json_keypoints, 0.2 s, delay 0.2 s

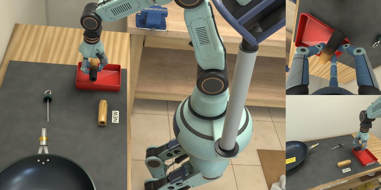R 431 -49 107, 0 -5 -100, 100 10 0, 30, tips 0 -31 147, 17 10 144, -15 11 145. Base. Camera 312 1032 1102, -7 -70 -72, -99 -4 13
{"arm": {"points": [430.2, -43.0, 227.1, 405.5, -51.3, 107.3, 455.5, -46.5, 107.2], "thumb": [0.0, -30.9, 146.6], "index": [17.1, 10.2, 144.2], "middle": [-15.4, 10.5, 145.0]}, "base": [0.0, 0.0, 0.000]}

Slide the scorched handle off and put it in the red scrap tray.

{"arm": {"points": [413.7, -84.0, 205.4, 395.2, -86.0, 85.6, 429.9, -83.3, 85.2], "thumb": [0.0, -16.6, 141.6], "index": [18.5, 2.8, 143.1], "middle": [-14.3, 0.1, 142.5]}, "base": [0.0, -0.1, 0.000]}
